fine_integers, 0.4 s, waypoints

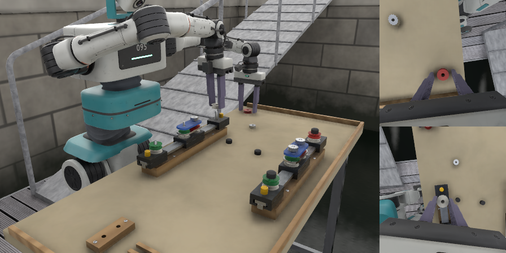R 339 170 123, 3 8 -100, 97 -26 0, 37. L 314 484 18, 0 0 -100, -100 1 0, 56. Base. Camera 930 -832 463, -54 77 -34, 82 58 -1
33912,17034,12303,-24522,-18786,-1113,3677,31380,48367,1783,22055,-22325,-3,5645,0,0,0

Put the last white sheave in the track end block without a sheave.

33895,16738,10128,-24531,-18790,-1085,2681,31411,48411,1329,22036,-22358,25,5645,4,1,-1
